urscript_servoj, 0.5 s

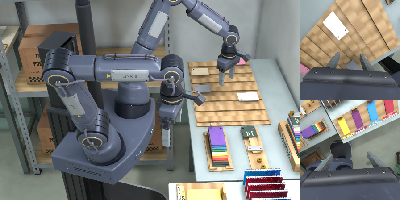R joints -20 0 -4 97 -19 89 17, 358 -226 313, 0 0 -100, 0 -100 0, 110. L joints 21 21 -6 99 -20 53 -40, 415 415 96, -1 -1 -100, -42 -91 1, 64. Torso joints 490. Base. Camera 651 -1148 1170, -29 74 -61, 94 34 -4
servoj([-0.3405, -0.0045, -0.0668, 1.6975, -0.3364, 1.5489, 0.2983]) # right
rq_move(0) # right
servoj([0.3613, 0.3708, -0.1073, 1.7200, -0.3408, 0.9287, -0.7031]) # left
rq_move(107) # left
set_torso([0.490])
set_base([0.000, 0.000, 0.0000])

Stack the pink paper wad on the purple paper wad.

servoj([0.6161, 0.5114, -0.1994, 1.3337, -0.1698, 1.0643, -0.7401]) # left
set_base([0.000, 0.000, 0.0001])
